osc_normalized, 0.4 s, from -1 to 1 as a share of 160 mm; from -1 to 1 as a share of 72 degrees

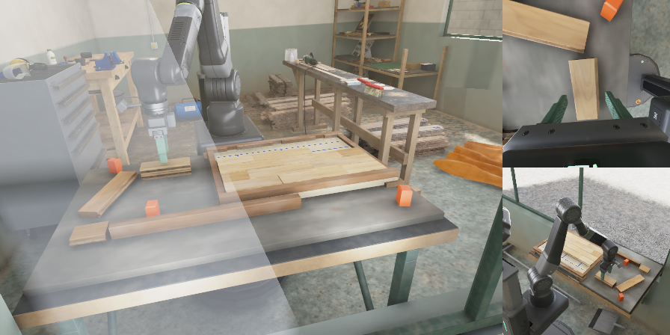R 409 -232 874, 0 0 -100, -100 2 0, 72. Base. Camera 1297 -157 1226, -88 18 -43, 22 97 -5

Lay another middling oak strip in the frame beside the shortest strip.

[0.002, -0.004, -0.174, 0.000, 0.000, 0.000, -0.32, 0.000, 0.000, 0.000]
